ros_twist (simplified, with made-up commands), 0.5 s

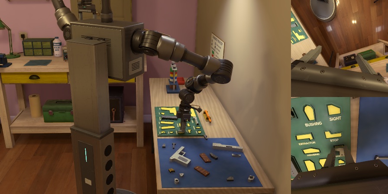R 296 -336 22, -5 5 -100, -77 -64 0, 26. L 366 429 578, 0 0 -100, 0 100 0, 110. Base. Camera -1204 -1049 863, 78 51 -36, 54 -84 0

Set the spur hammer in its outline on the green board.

right_twist: {linear: {x: 0.000, y: -0.001, z: -0.009}, angular: {x: 0.00, y: 0.00, z: 0.00}}
right_gripper: {position: 0.018}
left_twist: {linear: {x: 0.000, y: 0.000, z: 0.000}, angular: {x: 0.00, y: 0.00, z: 0.00}}
left_gripper: {position: 0.110}
cmd_vel: {linear: {x: 0.000, y: 0.000}, angular: {z: 0.000}}
